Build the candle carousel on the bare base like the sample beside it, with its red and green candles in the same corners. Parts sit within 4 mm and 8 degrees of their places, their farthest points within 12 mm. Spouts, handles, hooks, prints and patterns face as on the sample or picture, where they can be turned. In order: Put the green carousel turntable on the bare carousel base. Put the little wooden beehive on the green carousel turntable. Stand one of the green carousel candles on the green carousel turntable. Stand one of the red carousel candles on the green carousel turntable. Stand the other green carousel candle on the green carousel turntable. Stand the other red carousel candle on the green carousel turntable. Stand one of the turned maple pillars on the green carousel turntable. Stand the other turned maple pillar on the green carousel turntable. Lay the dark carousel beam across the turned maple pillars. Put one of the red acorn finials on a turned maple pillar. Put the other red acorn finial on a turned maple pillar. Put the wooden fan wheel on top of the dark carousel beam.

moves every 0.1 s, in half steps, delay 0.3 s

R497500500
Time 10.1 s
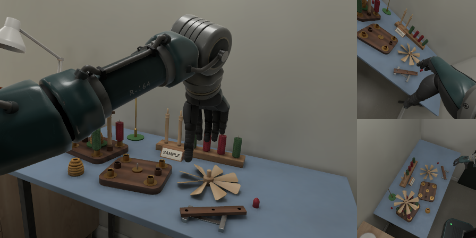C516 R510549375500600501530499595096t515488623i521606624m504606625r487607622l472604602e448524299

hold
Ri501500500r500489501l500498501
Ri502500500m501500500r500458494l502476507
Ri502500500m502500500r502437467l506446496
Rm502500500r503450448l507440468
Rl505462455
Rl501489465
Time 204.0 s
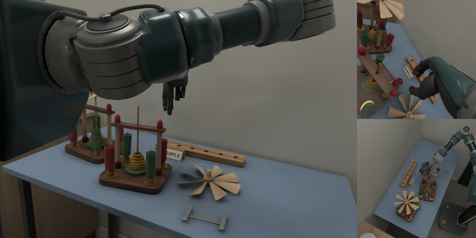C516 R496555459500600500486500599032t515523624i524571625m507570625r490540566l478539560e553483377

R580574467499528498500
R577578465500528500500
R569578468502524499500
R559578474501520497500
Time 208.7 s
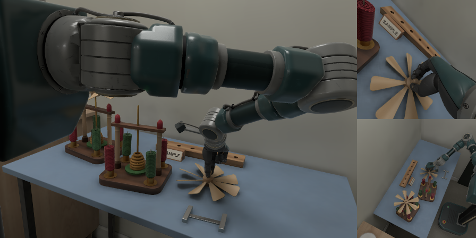C516 R529600446500600500523500597008t515532624i523554625m506556625r490540558l479540553e561511359

R491390510500492500500
R489388510500494500500
R485386511r500501499l500500499e499462485
R477386512500500500500e495460504
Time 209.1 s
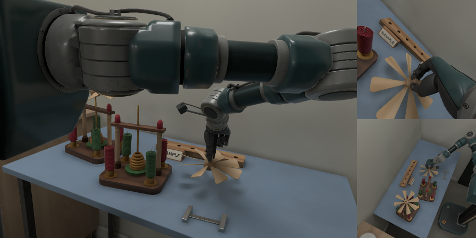C516 R529584447500600500520500598008t515532624i523554625m506556625r490541557l478541552e561506355

R468386513500506500500e495460510
R461388511500510500500i500498500r500501500e493460522
R449396511500516500500e492458532
R436404509500520500500e484446548
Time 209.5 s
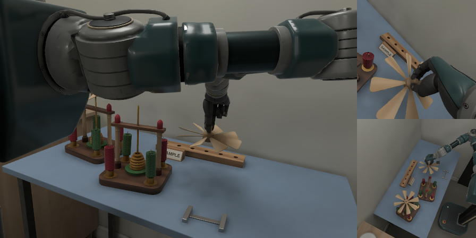C516 R525557450500600501520499598008t515532624i523554625m506556625r490542556l478541551e561496354

R420416506498526501500i499497499m500494497
R406428504498530501500t499510497
R395446502500534500500t499511496i499496498m499493496
R388462500500536500500t500512496e440432598
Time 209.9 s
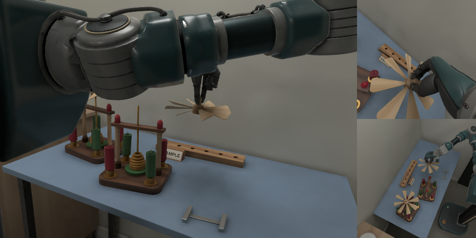C516 R513537452500600500534499594008t515532624i524554625m506556626r490543556l478541551e557485364

R383478497500534500500e427434601
R385492497500532500500t500511497e418446600
R391508495500526500500e418464593
R405520494500518500500e425478578
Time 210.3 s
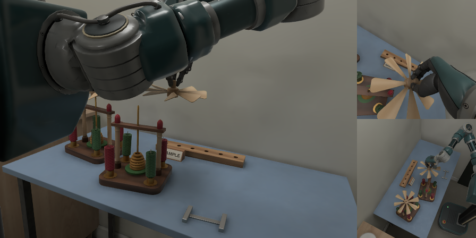C516 R493529452501600500554499584007t514533624i524554625m506556625r490543556l478541551e549474379

R435528495501510502500
R465528497
R486518496
Rt499507498i500499500m500495498
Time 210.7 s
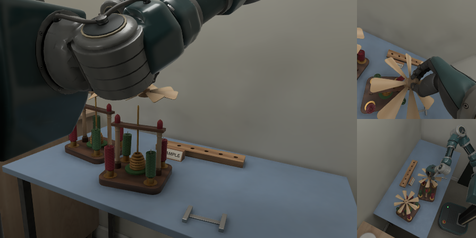C516 R471532451501600501567499574007t514533624i524553625m506556625r490543556l478541551e529465401

hold
hold
Ri499498499
hold
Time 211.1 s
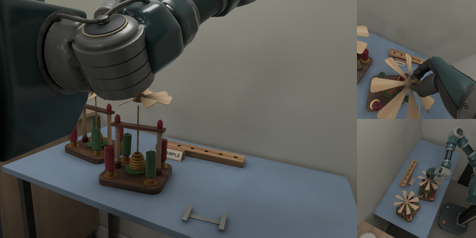C516 R470535451500600501568499574008t514533624i524554625m506557625r490543556l478541551e528466403

R498502501499500498500
R499506503
R497508505501500496500
R497510505
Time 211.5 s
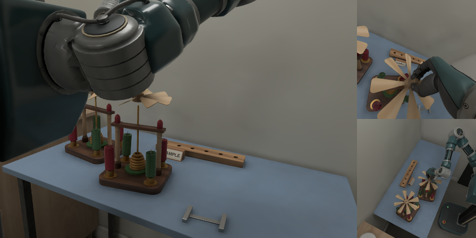C516 R470535451501600500568499574008t514533624i523554625m506557625r490543556l478541551e528466403

R497510503
R498510501499500498500
R497510499
R497512499
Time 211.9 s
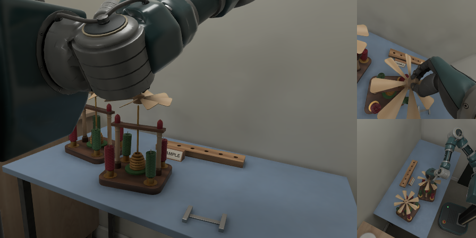C516 R470537452502600501568498574008t514533624i523554625m506557625r490543556l478541551e527467404

R497512497
R497512497
R497510499
R497512499
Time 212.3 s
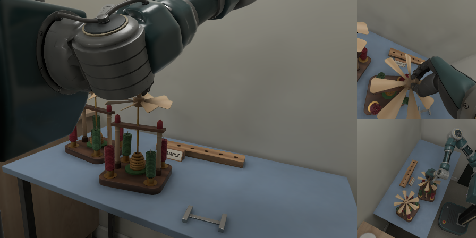C516 R470539452503600500568498574008t514533624i523554625m506557625r490543556l478541551e527467405

R497514499t499509498m500493497
R497514499t500510497i500497499
R497514499t500511497m500492496
R497514499i499497499
